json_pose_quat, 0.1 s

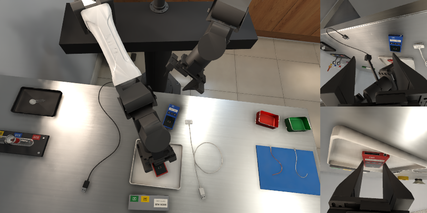R 649 -55 18, 66 21 -72, -31 95 -1, 39. L 412 21 102, 33 -55 -76, 52 78 -34, 75. Camera 685 -70 588, -36 6 -93, 7 100 4
{"right": {"position": [0.649, -0.055, 0.018], "rotation": [0.372, -0.147, 0.915, 0.057], "gripper": 0.039}, "left": {"position": [0.412, 0.021, 0.102], "rotation": [0.243, 0.221, 0.912, -0.245], "gripper": 0.075}}

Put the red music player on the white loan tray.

{"right": {"position": [0.651, -0.054, 0.018], "rotation": [0.374, -0.147, 0.914, 0.057], "gripper": 0.035}, "left": {"rotation": [0.244, 0.221, 0.912, -0.245]}}
